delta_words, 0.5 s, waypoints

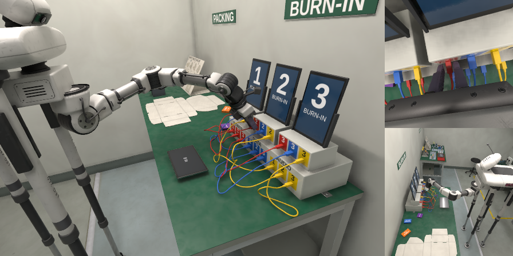R 212 408 791, 47 87 14, 29 0 -96, 21. Base. Camera 546, -4 45 89, 100 10 0

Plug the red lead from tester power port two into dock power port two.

R left 70 up 50 near 21 B500500500
